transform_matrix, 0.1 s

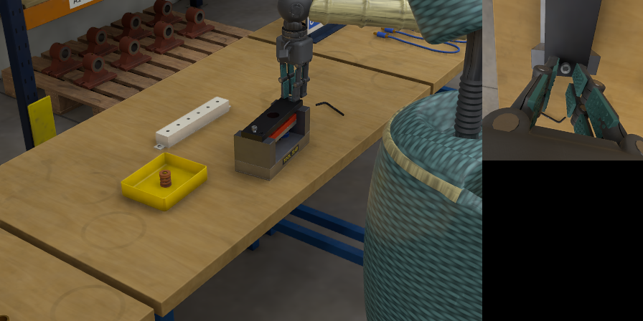R 741 -270 141, 0 0 -100, 99 14 0, 22. Base. Camera -605 1041 1051, 66 -55 -51, -65 -76 -3
matrix: -0.140 0.990 -0.002 0.741 0.990 0.140 0.004 -0.270 0.004 -0.002 -1.000 0.141; gripper: 0.022
base: 0.000 0.000 0.000

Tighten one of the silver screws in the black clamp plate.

matrix: -0.538 0.843 0.004 0.747 0.843 0.538 0.008 -0.268 0.005 0.007 -1.000 0.141
